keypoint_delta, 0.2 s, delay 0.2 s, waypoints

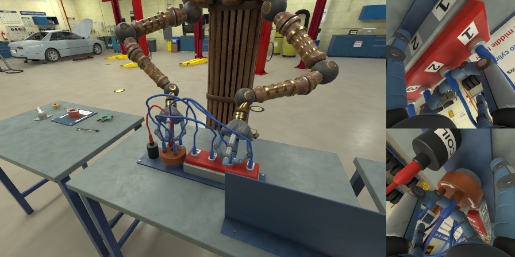R -121 484 702, 1 66 -75, 100 2 3, 9, tips 0 -15 161, 116 0 177, -4 14 159, -117 0 176. L 139 488 550, -26 77 -58, 92 1 -40, 10, tips 0 15 161, 116 0 177, -5 -14 159, -118 0 177. Base. Camera 592, -1 51 86, 100 2 0

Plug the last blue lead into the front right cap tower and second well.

R501509499510501502492501502t500519485i501500500m503473478r501500500 L498509501492503506510503498t500483486i500500500m505526477r500500500 B500500501
